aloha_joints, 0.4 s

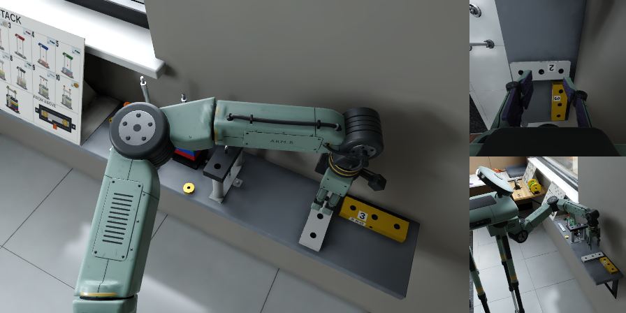R joints -17 110 88 94 -105 -89 -159, 688 -280 110, 8 -1 -100, 99 -15 8, 56. Torso joints 598. Base. Camera 262 -176 806, 54 15 -83, 30 -95 2
[-0.298, 1.913, 1.531, 1.645, -1.841, -1.559, -2.775, 0.47, 0.598, 0.000, 0.000, 0.000]

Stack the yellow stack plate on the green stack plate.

[0.015, 1.856, 1.626, 1.324, -1.780, -1.555, -2.751, 0.47, 0.598, 0.000, 0.000, 0.000]
